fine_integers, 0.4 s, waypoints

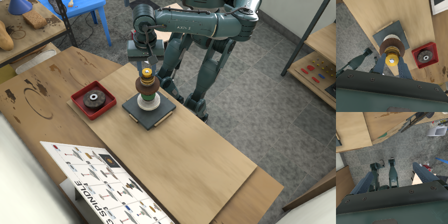R 368 -194 261, 0 0 -100, 0 -100 0, 110. L 563 165 225, 0 0 -100, 71 -70 0, 33. Base. Camera 975 597 857, -44 -35 -83, -66 75 3
36826,-19426,26056,-31408,1,-2,11000,56325,16503,22489,28965,12133,-3,3282,0,0,0

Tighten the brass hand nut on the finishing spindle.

36876,-19405,26125,-31412,0,1,11000,56472,16619,22496,29881,9657,-20,2424,17,20,4
